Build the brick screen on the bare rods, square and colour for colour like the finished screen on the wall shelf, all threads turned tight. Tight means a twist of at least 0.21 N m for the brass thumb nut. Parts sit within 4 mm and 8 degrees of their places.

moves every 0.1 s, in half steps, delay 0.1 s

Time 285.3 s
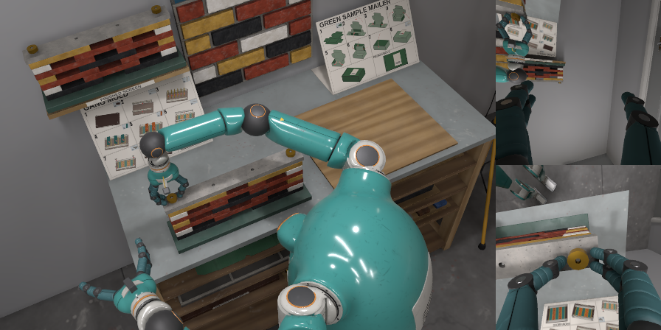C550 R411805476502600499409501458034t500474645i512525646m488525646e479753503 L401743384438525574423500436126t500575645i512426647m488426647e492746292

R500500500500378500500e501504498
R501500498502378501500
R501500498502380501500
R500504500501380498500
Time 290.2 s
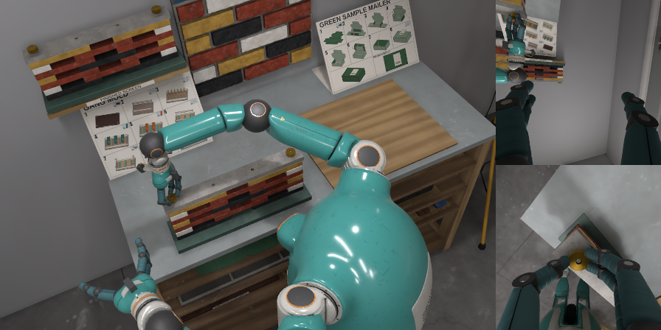C550 R411805475502600499540501592020t500480644i512516646m488517646e480748501 L401743384438525574423500436126t500575645i512426647m488426647e492746292

R499498502500572500500
hold
hold
hold
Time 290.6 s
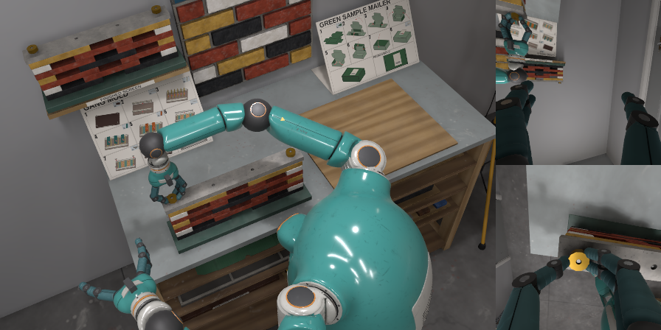C550 R411805475502600499581499558020t500480644i512516646m488517646e480746500 L401743384438525574423500436126t500575645i512426647m488426647e492746292

Rt500517493i500487495m500487495
R501498503499496502500t500499500i500499500m500499500
R501498503499482502500t500499500i500501500m500501500
R500498500500464500500t500498500i500503500m500503500
R500500500500430500500t500498500i500504500m500504500
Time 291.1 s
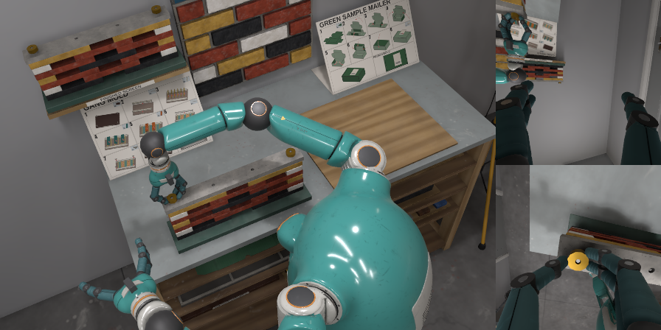C550 R411805476501600498576500565024t500477645i512518646m488519646e481746501 L401743384438525574423500436126t500575645i512426647m488426647e492746292

R500502500500396500500t500498500
R500502500501382498500t500498500m500502500e498510499
R501500498502380501500
R501500498502380501500
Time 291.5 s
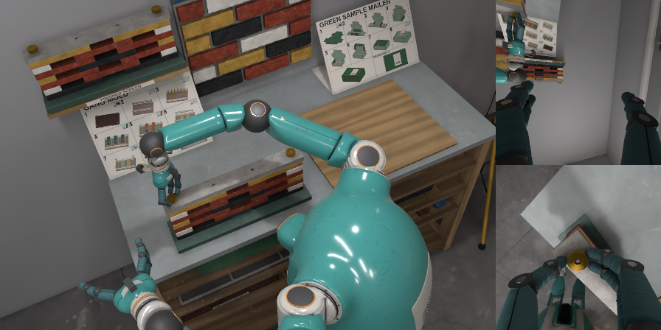C550 R411805476502600498512501599030t500475645i512521646m488522646e480748502 L401743384438525574423500436126t500575645i512426647m488426647e492746292

R500502500500380500500i500503500m500503500e497510501
R500500500500380500500i500504500
R500498500500378500500
R500502500501378498500t500499500
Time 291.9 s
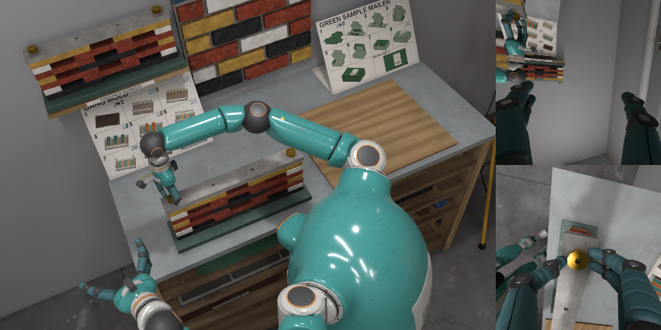C550 R411805476501600498430502572033t500474645i512524646m488525646e480750502 L401743384438525574423500436126t500575645i512426647m488426647e492746292

R500500500502380501500m500501500e497502501
R500500500502380501500
R500498500500380500500
R501500498500378500500
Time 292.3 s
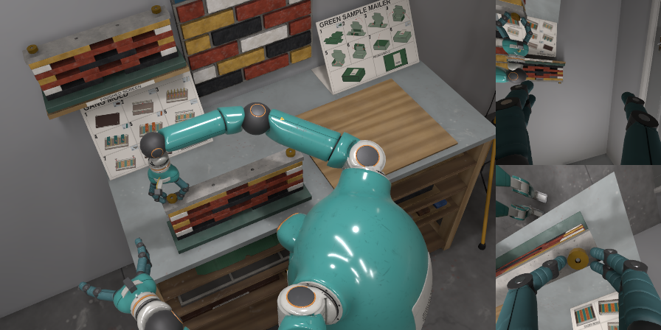C550 R411805476501600499400501491035t500474645i512525646m488526646e480752503 L401743384438525574423500436126t500575645i512426647m488426647e492746292

R500500500500380500500e499504502
R500500500500380500500
R500500500502380501500
R500500500502380501500
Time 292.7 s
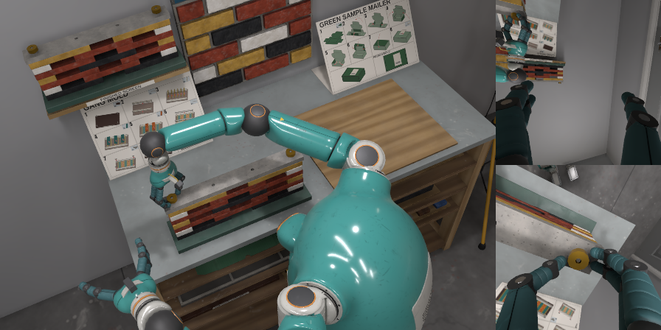C550 R411805476501600498445499417035t500474645i512525646m488526646e479754503 L401743384438525574423500436126t500575645i512426647m488426647e492746292

R500500500501380498500e499502497
R500500500501380498500
R500500500500380500500
R500500500500380500500
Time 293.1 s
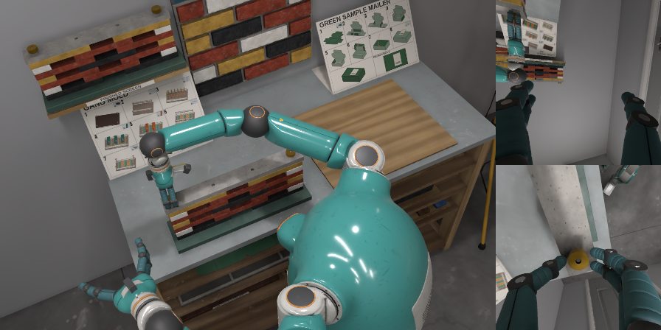C550 R411805476502600498530498405035t500474645i512525646m488526646e479755503 L401743384438525574423500436126t500575645i512426647m488426647e492746292

R500500500502380501500e500500500
R500500500502378501500
R500498500500380500500
R500500500500380500500
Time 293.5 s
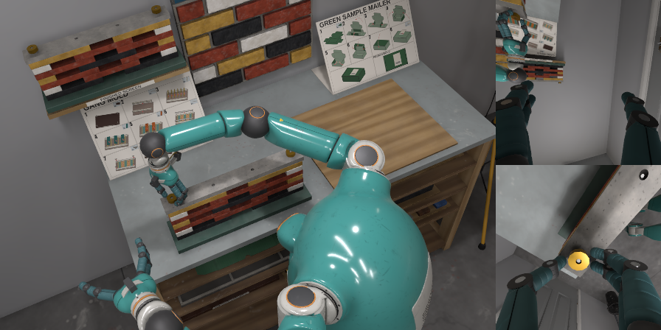C550 R411805476502600499593498463035t500473645i512525646m488526646e479756503 L401743384438525574423500436126t500575645i512426647m488426647e492746292

R500500500500388500500e500500500
R500500500500428500500
R500498500500474500500
hold
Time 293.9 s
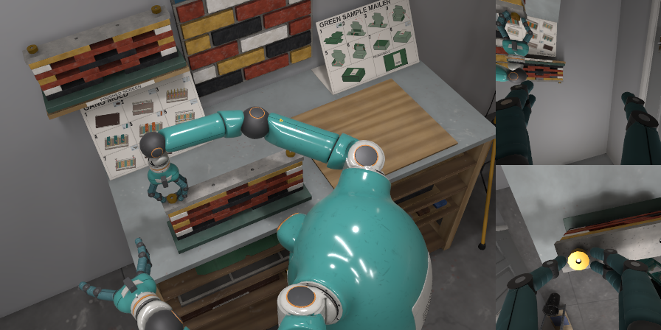C550 R411804476501600498596499527035t500473645i512525646m488526646e479757503 L401743384438525574423500436126t500575645i512426647m488426647e492746292

R500502500
hold
hold
Rt500504500i500496500m500495500
R499500502500502500500
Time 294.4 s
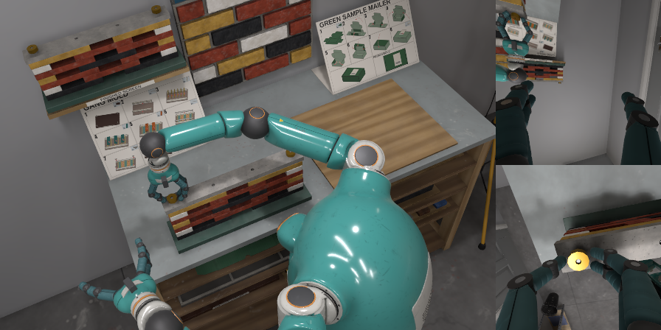C550 R411805476502600498596499527035t500473645i512525646m488526646e479757503 L401743384438525574423500436126t500575645i512426647m488426647e492746292

R499500502500504500500i500496500
R500500500500504500500t500501500i500496500m500495500
R500500500500506500500t500498500i500496500m500496500
R500500500500510500500i500496500m500495500
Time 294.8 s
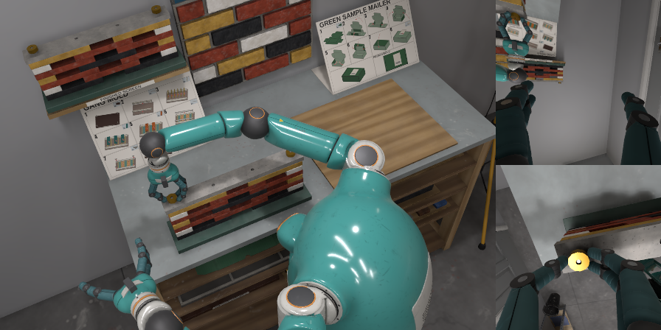C550 R411805476502600498597499525027t500477645i512521646m488521646e479757503 L401743384438525574423500436126t500575645i512426647m488426647e492746292

R500500500500516500500i500496500m500501500
R500500500500528500500i500496501m500501500
R498500499500564500500i500501500m500499499
R498500499500600500500t500512497i500492497m500488497e501494498
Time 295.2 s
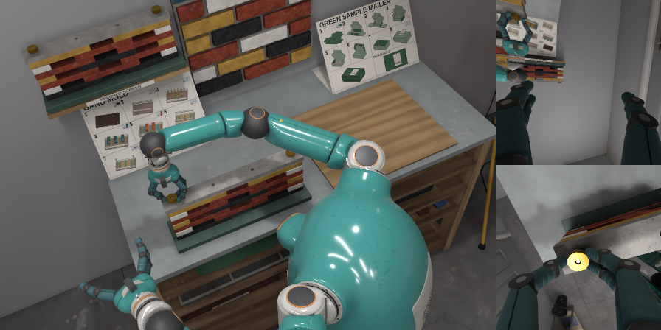C550 R411805476502600498599498512027t500475645i512517647m488520647e479757503 L401743384438525574423500436126t500575645i512426647m488426647e492746292

R499500497500616500500t500525490i500482492m500478492
R499498497499618502500t500532484i500475488m500472488
R498498499499620502500t500529485e503492499
R498498499500620500500t500530484i500475488m500472487
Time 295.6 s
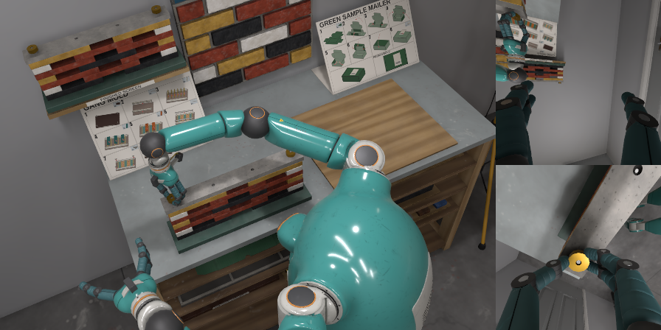C550 R411805476502600499578498438020t500479644i512516646m488518646e479756504 L401743384438525574423500436126t500575645i512426647m488426647e492746292

R498498499500622500500t500529485
R496498500499622502500e500492500
R496498500499620502500
R497498501500620500500
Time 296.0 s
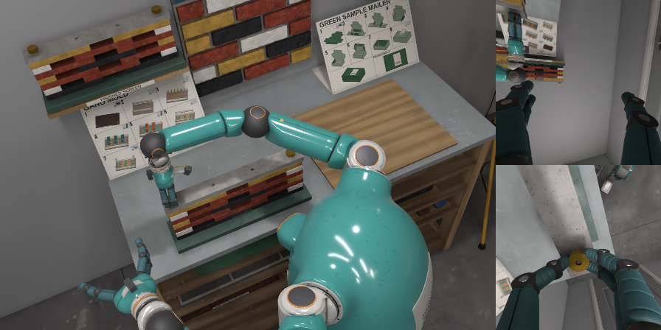C550 R411805476502600498501498400020t500480644i512515646m488517646e479755503 L401743384438525574423500436126t500575645i512426647m488426647e492746292

R497498503500622500500e502490496
R497498503500620500500
R497498503502622501500
R496498505500620500500e501490498
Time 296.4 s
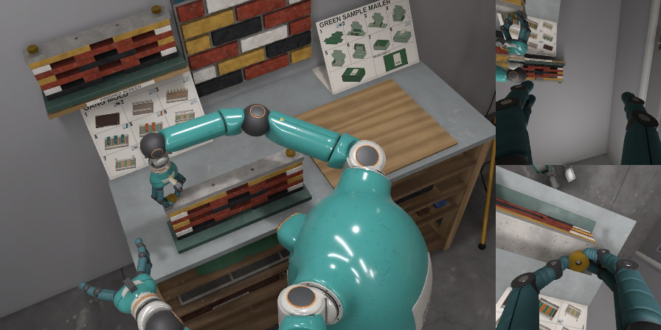C550 R411805475502600498423500436020t500480644i512515646m488517646e479754503 L401742384437525574423500436126t500575645i512426647m488426647e492746292

R498498506499620502500
R498498506500620500500
R498496506500620500500
R500498504500622500500e503486497
